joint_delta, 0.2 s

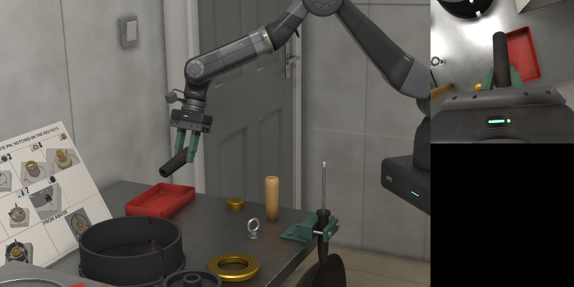R joints 15 56 56 19 56 -58, 727 -176 147, 30 21 -93, 56 -83 -1, 32. Torso joints 491. Base. Camera 1131 1500 688, -27 -92 -28, -96 29 -3

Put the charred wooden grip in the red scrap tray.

R557571410618534317468 B500500500
